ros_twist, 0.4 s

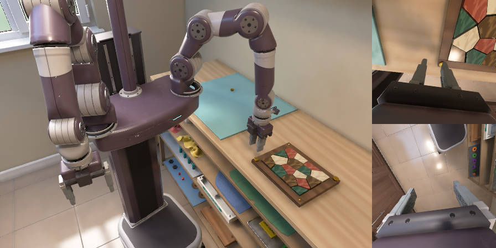R 248 -302 1067, 0 1 -100, 26 96 0, 94. L 331 334 935, 0 0 -100, 98 -22 0, 36. Base. Camera 777 -367 1645, -63 48 -60, 62 78 -2

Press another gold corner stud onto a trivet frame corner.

right_twist: {linear: {x: -0.002, y: 0.000, z: 0.001}, angular: {x: 0.00, y: 0.00, z: 0.00}}
right_gripper: {position: 0.094}
left_twist: {linear: {x: -0.218, y: 0.167, z: 0.014}, angular: {x: 0.01, y: -0.01, z: 1.69}}
left_gripper: {position: 0.036}
cmd_vel: {linear: {x: 0.000, y: 0.000}, angular: {z: 0.000}}
